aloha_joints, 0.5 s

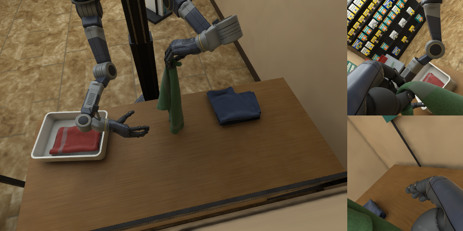R joints 1 51 26 38 53 -96 -19, 594 -70 316, -46 82 -35, 87 49 0, 96, tips 15 -12 123, 21 106 124, 4 106 125, -13 107 122, -28 104 102. L joints 22 83 -30 55 105 -115 -71, 518 115 562, 2 -36 -93, 42 85 -31, 0, tips 26 -57 120, 20 -74 125, 5 -44 124, -13 -56 122, -28 -58 109. Torso joints 759. Base. Camera 1041 16 1079, -50 9 -86, 20 98 -1
[0.383, 1.444, -0.526, 0.954, 1.835, -2.007, -1.231, 0.00, 0.026, -0.057, 0.120, 0.020, -0.074, 0.125, 0.005, -0.044, 0.124, -0.013, -0.056, 0.122, -0.028, -0.058, 0.109, 0.020, 0.895, 0.456, 0.658, 0.930, -1.677, -0.325, 1.00, 0.015, -0.012, 0.123, 0.021, 0.106, 0.124, 0.004, 0.106, 0.125, -0.013, 0.107, 0.122, -0.028, 0.104, 0.102, 0.759, 0.000, 0.000, 0.000]

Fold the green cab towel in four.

[0.382, 1.445, -0.526, 0.953, 1.836, -2.007, -1.231, 0.00, 0.018, -0.067, 0.115, 0.021, -0.066, 0.124, 0.005, -0.040, 0.122, -0.013, -0.057, 0.122, -0.028, -0.058, 0.109, -0.115, 0.822, 0.452, 0.789, 0.965, -1.696, -0.265, 1.00, 0.015, -0.012, 0.123, 0.021, 0.106, 0.124, 0.004, 0.106, 0.125, -0.012, 0.106, 0.122, -0.029, 0.104, 0.102, 0.759, 0.000, 0.000, 0.000]
